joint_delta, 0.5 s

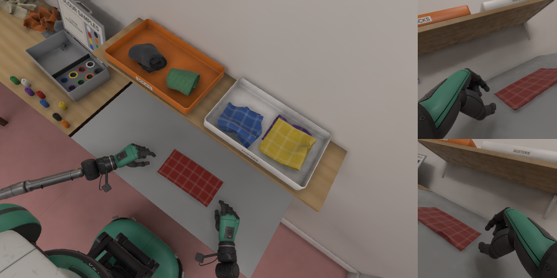R joints -5 59 -17 116 3 3 60, 489 -189 61, 48 51 -72, 73 22 65, 18, tips 15 24 124, 15 70 125, 6 43 74, -10 40 66, -22 39 59. L joints -8 51 -16 121 -4 -7 60, 477 158 61, 51 -48 -72, -75 15 -64, 18, tips 15 -24 124, 15 -70 125, 6 -44 74, -10 -40 66, -21 -39 59. Torso joints 221. Base. Camera 322 -132 978, 38 15 -91, 58 -81 11

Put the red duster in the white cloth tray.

R593554408492516497523510t500491500i500508500m500500499r500500500l501500499 L502499499498500500500501t500500500i500500500m500500499r500500500l501500500 B500500500
